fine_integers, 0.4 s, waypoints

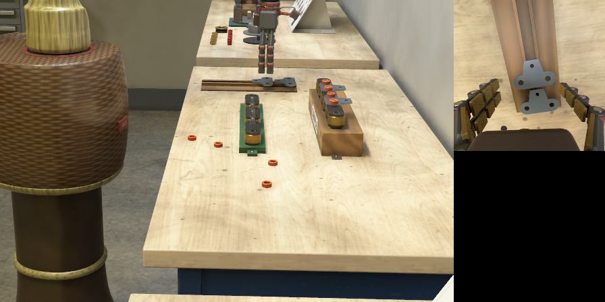R 477 547 70, 0 0 -100, -10 100 0, 111. Base. Camera 891 -1743 623, -22 92 -34, 97 23 1
47679,54714,7030,1555,-31348,56,11114,0,0,0

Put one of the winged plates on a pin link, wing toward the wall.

47509,55913,4109,3372,-31260,-130,11115,6,-4,-1
